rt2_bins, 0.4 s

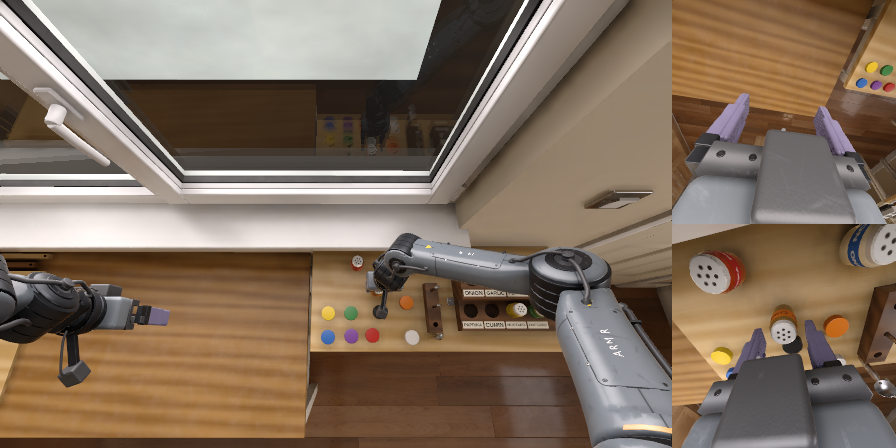R 364 -132 73, 0 0 -100, 1 -100 0, 57. L 254 388 386, 0 0 -100, 0 -100 0, 94. Base. Head 0 69. Camera 216 0 987, 36 0 -93, 0 -100 0

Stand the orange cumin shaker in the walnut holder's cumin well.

0 128 128 105 128 129 128 99 128 128 128 128 128 128 0 128 128 128 128 128
